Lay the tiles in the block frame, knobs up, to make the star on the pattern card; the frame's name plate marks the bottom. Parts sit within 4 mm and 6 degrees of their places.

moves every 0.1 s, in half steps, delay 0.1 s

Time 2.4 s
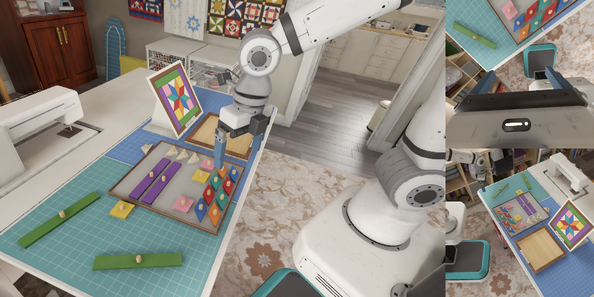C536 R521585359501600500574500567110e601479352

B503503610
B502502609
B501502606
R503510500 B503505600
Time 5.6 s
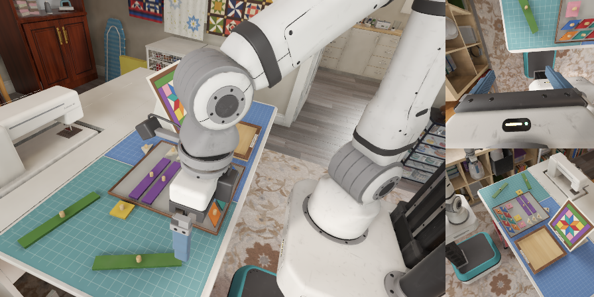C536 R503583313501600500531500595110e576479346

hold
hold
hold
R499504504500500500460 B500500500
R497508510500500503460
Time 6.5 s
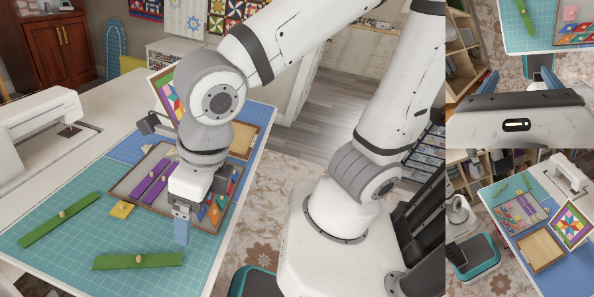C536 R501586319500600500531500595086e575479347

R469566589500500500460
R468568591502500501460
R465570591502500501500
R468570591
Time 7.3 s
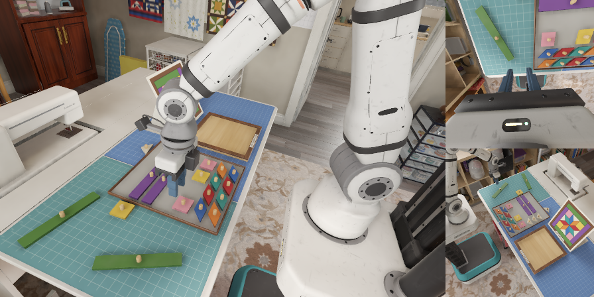C536 R487610356500600499531501595028e552485354

R466572589
R466572589
R466574589
R469574589
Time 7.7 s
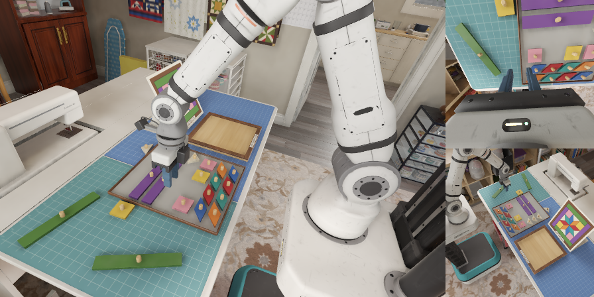C536 R480623376500600499531501595028e538493364

R467574588
R467574588
R469574586
R470574582
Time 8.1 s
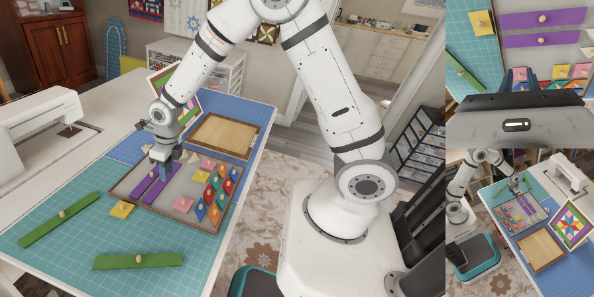C536 R474637395500600499531501595028e526504376

R473566569
R480556554
R488542532
R494528516
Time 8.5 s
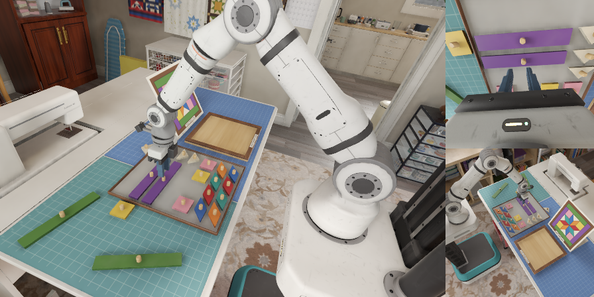C536 R468649410500600499531501595028e519516386

R498518506
hold
hold
hold
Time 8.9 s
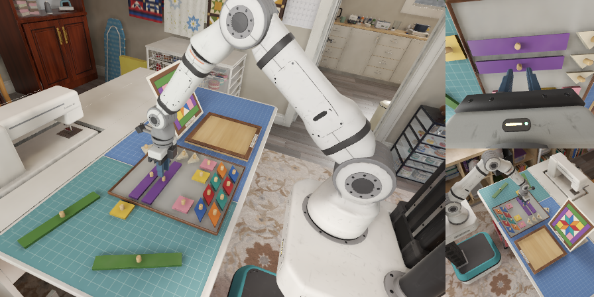C536 R468651412500600500531500595028e517518388

hold
R500512500
R500516500
R500518500
R500518500
R500516500
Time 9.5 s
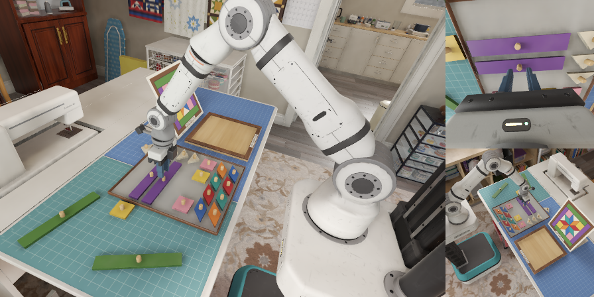C536 R467652412500600500531500595028e517519388

hold
hold
R498522499
R498534499
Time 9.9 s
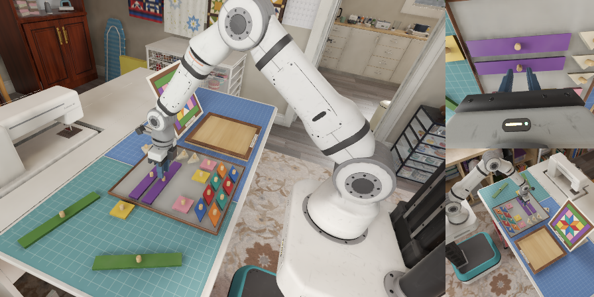C536 R467653412500600500531500595028e517519388

R498542499
R500540500501500498472
R500530500
R500522500500500500500
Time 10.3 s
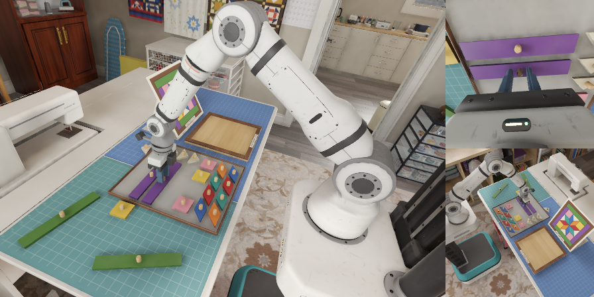C536 R467658412500600500531500595028e514523389

hold
hold
hold
hold
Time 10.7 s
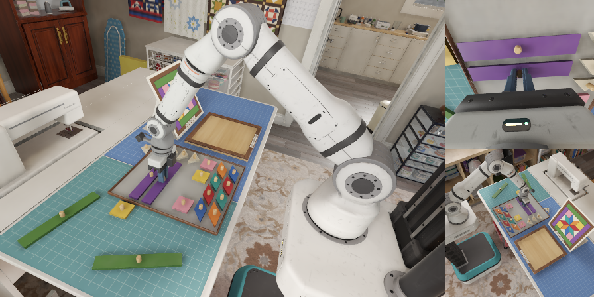C536 R467659412500600500531500595012e514524389

R501496498
R501478498
R503464503500502500500
R508460509500506500500
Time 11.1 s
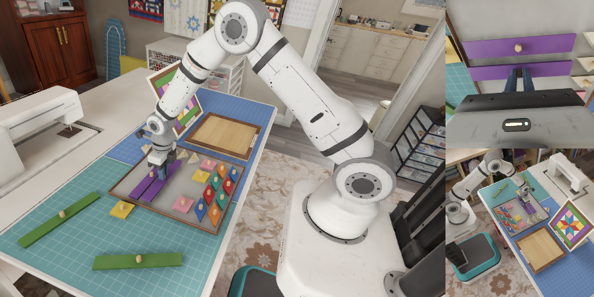C536 R467655412500600500531500595012e515522388

R522470524500516500500
R534484540500528500500
R549496557500542500500
R560502569500550500500
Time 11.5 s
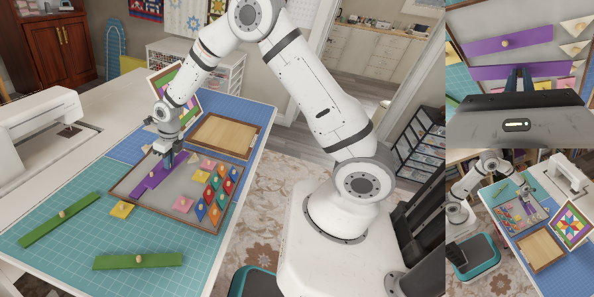C536 R473647418500600500546500589012e521515390

R564506576500554500500
R566506577500556500500
R567510578500556500500
R567510578500556500500
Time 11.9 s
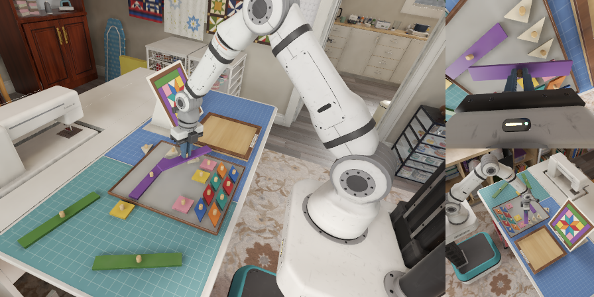C536 R487646434500600500578500563012e529513399

R567512578500556500500
R566512577501556498500
R567514578501556498500
R566514577500554500500
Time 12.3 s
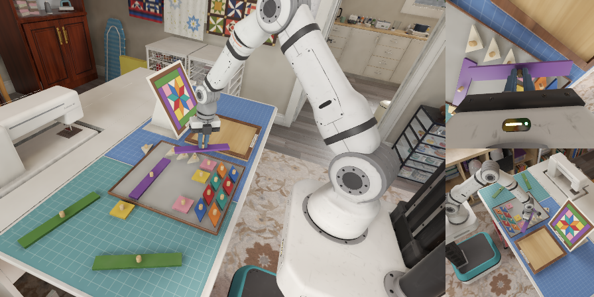C536 R501646451500600500597500525012e538513408

R563514574500552500500
R558514568500550500500
R550518558501542498500
R541522548501534498500
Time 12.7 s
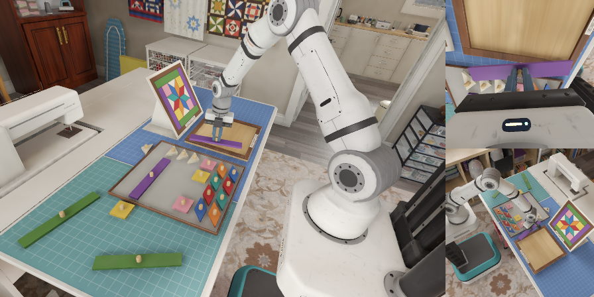C536 R514646467500600500599500487012e546516417

R530526536500524500500
R519530524500516500500
R510536513502510501500
R505536507
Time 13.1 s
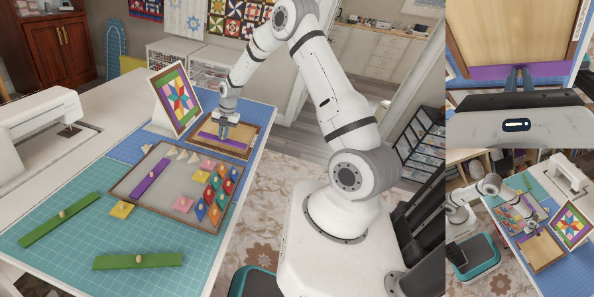C536 R520650474500600500596500470012e549519423

R504532501
R501524498
hold
R500512500
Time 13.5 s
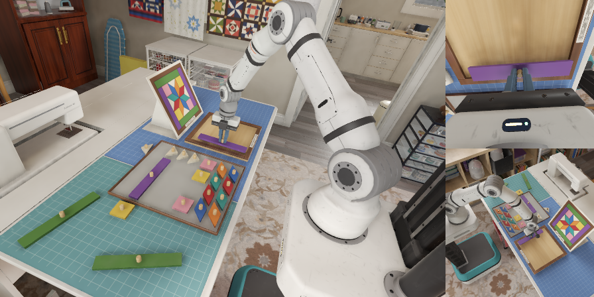C536 R521654474500600500595500469012e549522425

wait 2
R500512500
R498516499
R500518497
R501518498
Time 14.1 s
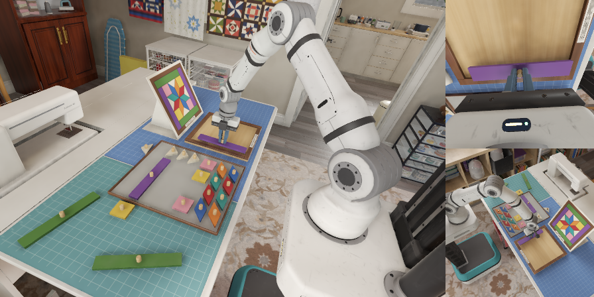C536 R520655474500600500595500470012e549522425

R500518500
R500520500
R501520498
R503520497
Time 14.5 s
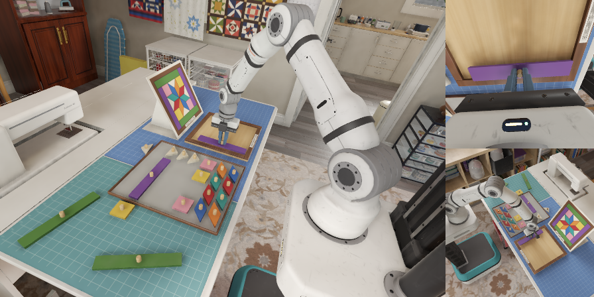C536 R520656474500600500595500470012e548523425

R502520494
R502518494
R501516498
R501514498498500499500
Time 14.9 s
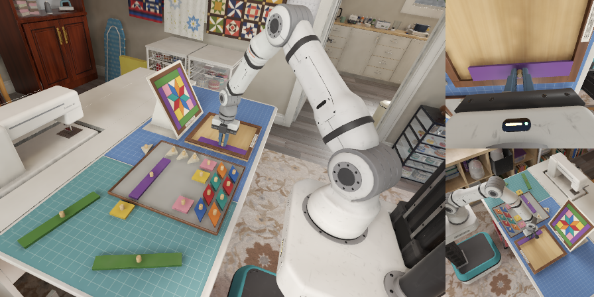C536 R521658473500600500595500470012e548524426

hold
hold
R501512498500500500516
hold
hold
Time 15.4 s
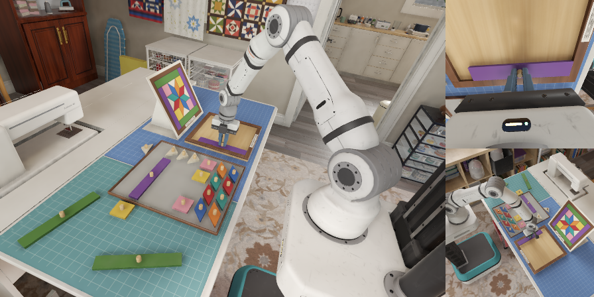C536 R521658473500600500595500470013e548524426

R500512500
hold
hold
R500506500
R500494500
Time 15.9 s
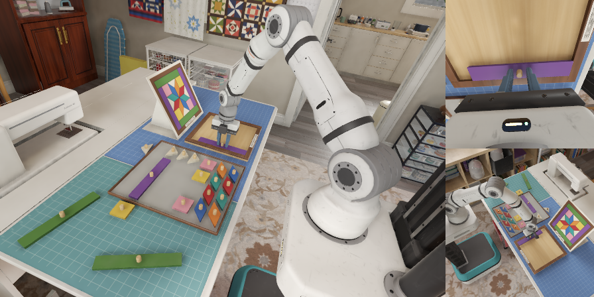C536 R521658473500600500595500470028e548524426

R498484499
R498486493
R494492482
R486498464500498500500
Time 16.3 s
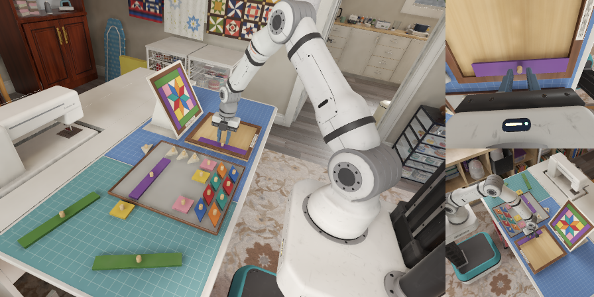C536 R521654472500600500595500470028e549521424

R475502442500494500500
R466504419500492500500
R462506405500492500500
R459508400500492500500
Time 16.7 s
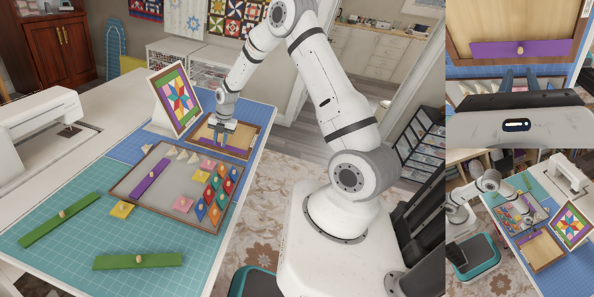C536 R516651461500600500596500473028e545516417

R458508398500492500500
R459508397500492500500
R459510397497490500500
R459510397497490500500
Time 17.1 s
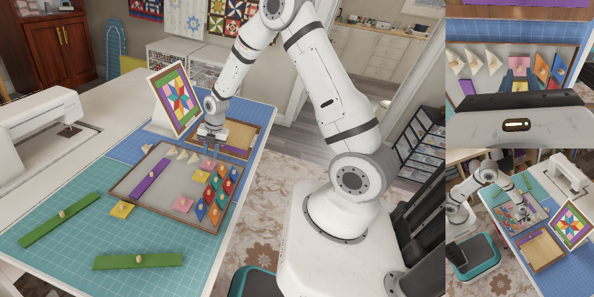C536 R507650439500600501598500479028e538511406

R459510397499492502500
R457510396500492500500
R457510396500492500500
R459512397497492500500
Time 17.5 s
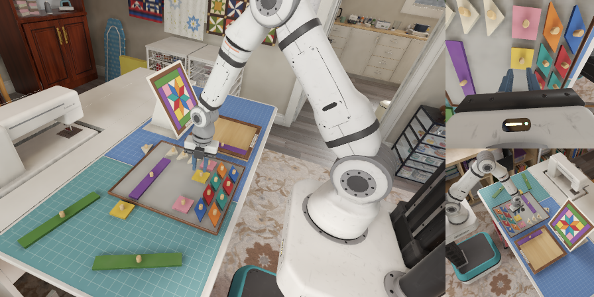C536 R498650416500600501599500486028e531508393

R459512397497492500500
R458512398499490502500
R458512398499490502500
R459514397499492502500
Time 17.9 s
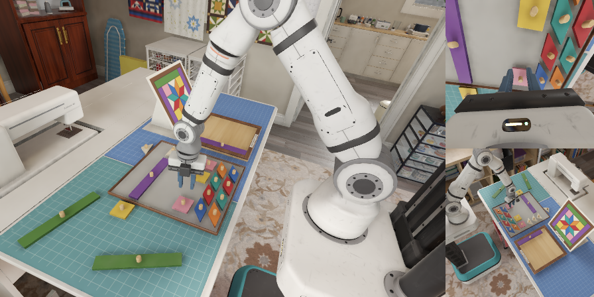C536 R489650394500600500600500492028e524507379

R457514396500492500500
R456514397500492500500
R459514397497492500500
R460516398497490500500
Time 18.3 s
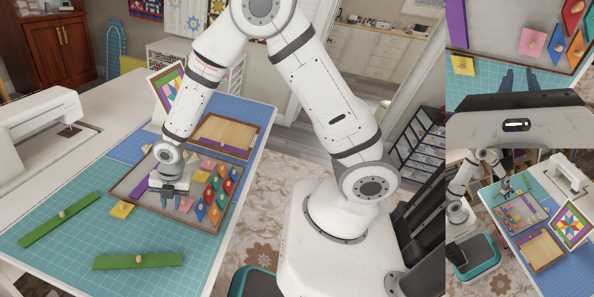C536 R480650372500600501600500498028e519508364

R460516398499490502500
R459516400499492502500
R463518408500492500500
R468524423500494500500
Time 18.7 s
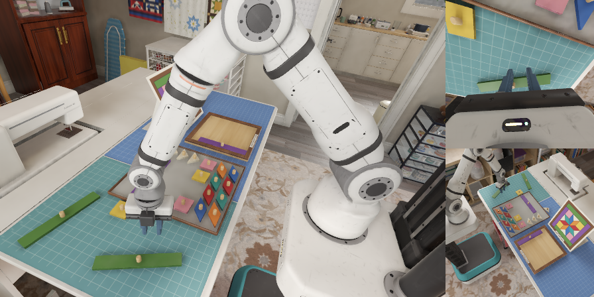C536 R471651350500600500600500505028e515511350

R477526444497496500500
R487524468497498500500
R495520488
R498518496
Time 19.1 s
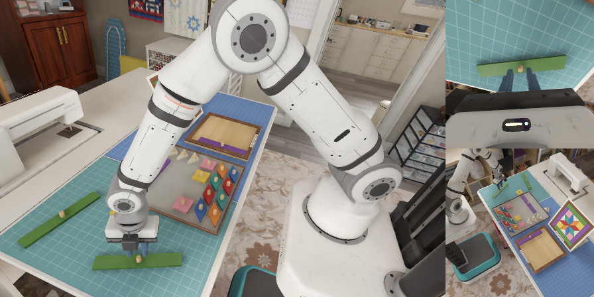C536 R466654337500600500600500508028e512515343

hold
hold
R500510500
R501512498
R504516501
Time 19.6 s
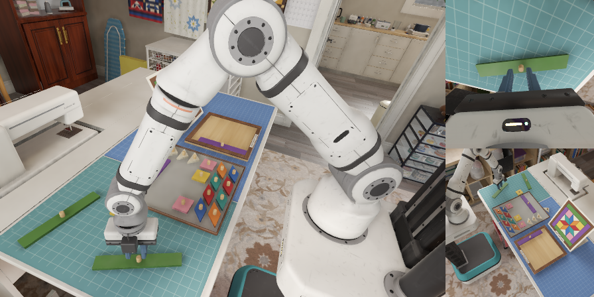C536 R466655337500600500600500508028e512516342

R505522504
R503528503
R503532500
R503532500
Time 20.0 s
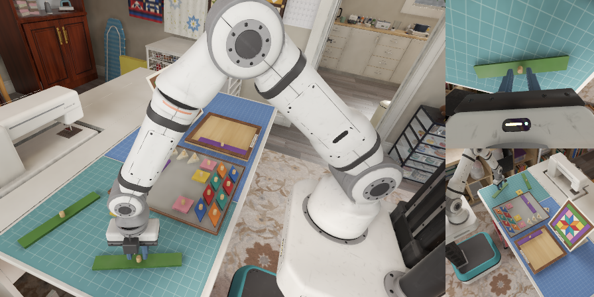C536 R466657337500600500600500508028e511517342

R502528501500498500472
R499522502
hold
R500514500
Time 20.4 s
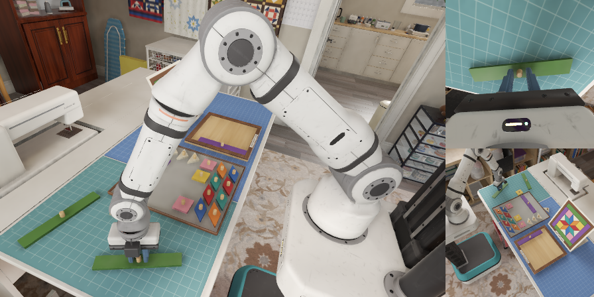C536 R466660337500600500600500509022e509520342

hold
hold
R501496498
R502478501
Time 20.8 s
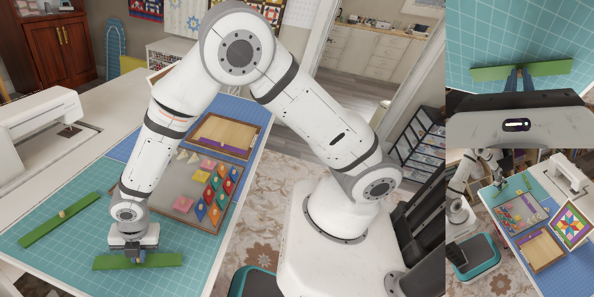C536 R466660337500600500600500509012e509520342

R502462504
R507456511500498500500
R516466527500494500500
R527484549500490500500
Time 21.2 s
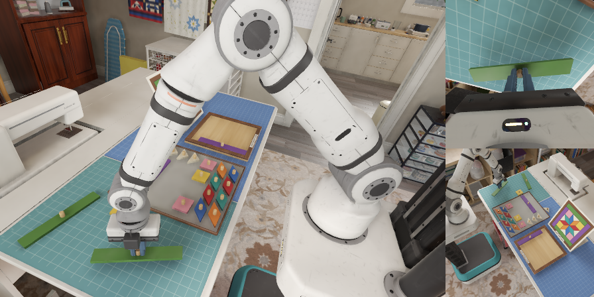C536 R467651338500600500600500510012e514513343

R539498572501488498500
R545504586501484498500
R550506592500480500500
R553506595500480500500
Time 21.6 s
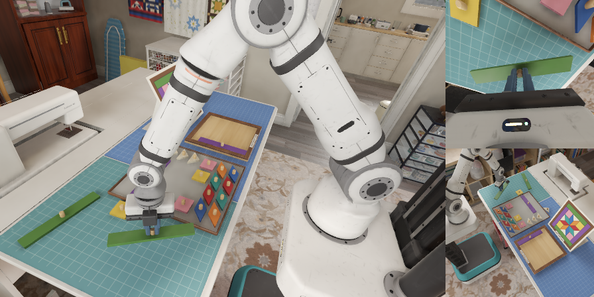C536 R474647352500600500598500519012e519507352

R553508595503482500500
R552508597503482500500
R552510597501480498500
R553510598501480498500
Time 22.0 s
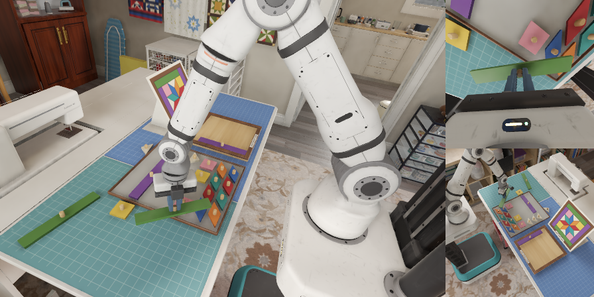C536 R486646373500600500594500533012e524503365

R552510597501480498500
R552508597500480500500
R552510597500482500500
R553510598503482500500
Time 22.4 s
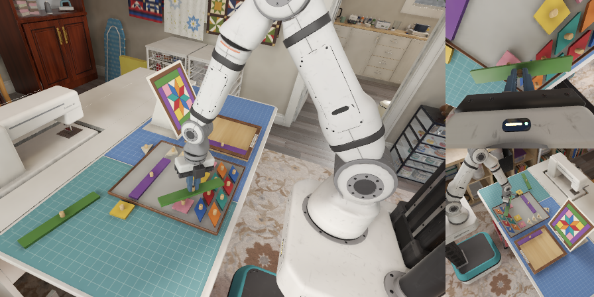C536 R497645393500600499588500547012e530502379

R552512597503480500500
R552512597501480498500
R552512597501480498500
R552510597501480498500
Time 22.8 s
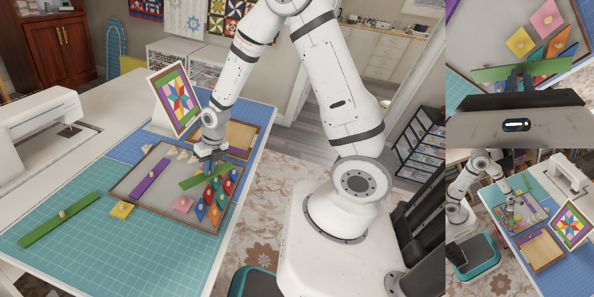C536 R509645414500600499580501559012e538502392

R552510597501482498500
R552512599501482498500
R553514598501480498500
R552514597501480498500
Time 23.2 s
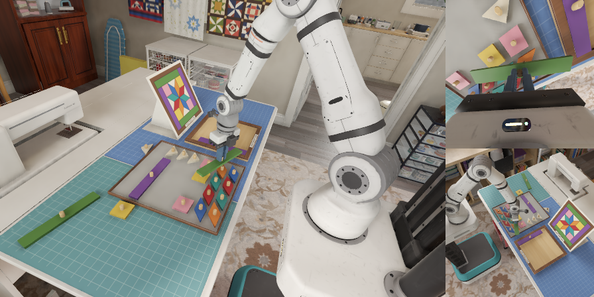C536 R520645435500600499571500570012e546504404

R552512597501480498500
R551512598503482500500
R552514597502482501500
R552514597500480500500
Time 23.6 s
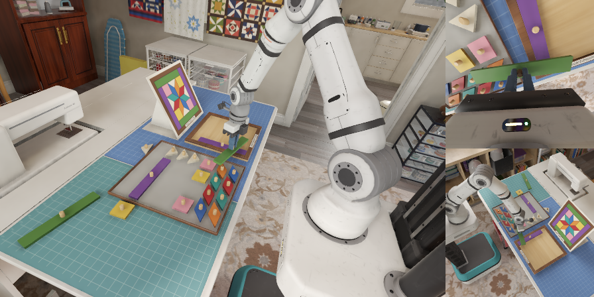C536 R531646456500600500560500580012e555508414

R552514597501480498500
R550514595501482498500
R549514591501482498500
R547514584501484498500
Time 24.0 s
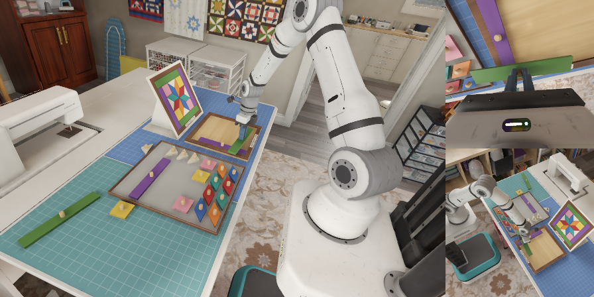C536 R542646476500600499547501588012e562514424

R539516572501486498500
R532520558502488501500
R525526542502490501500
R515532529
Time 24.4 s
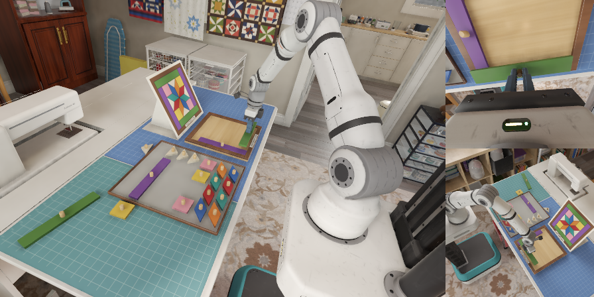C536 R551648492500600500537500593012e568521432

R507536516501498498500
R504538508
R502532501
R500524500
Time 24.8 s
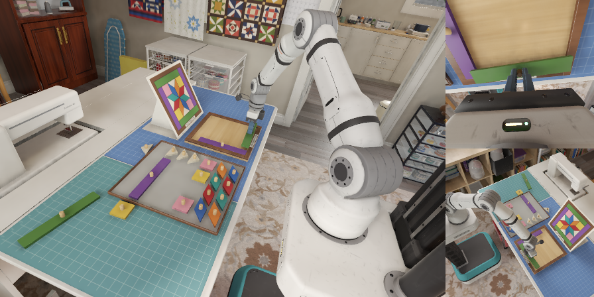C536 R553653497500600500535500594012e569526436

R500516500
hold
hold
R498512499500502500500
R498514499500508500500
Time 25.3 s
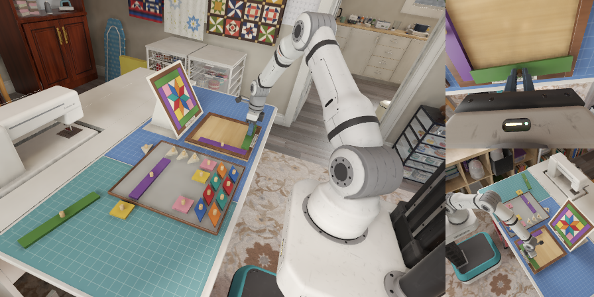C536 R554654497500600500535500594012e569527436

R497514500500510500500
R498514499
R498516499
R500520500
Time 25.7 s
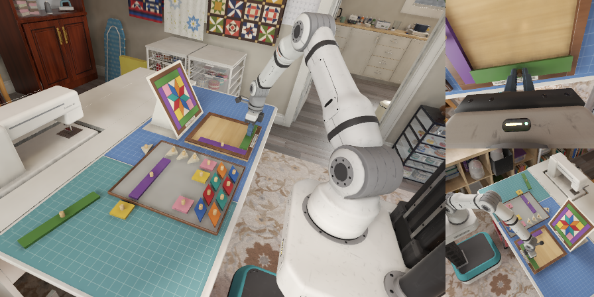C536 R553655496500600500539500592012e568528436

R502520501
R504520501
R506520502
R504518501
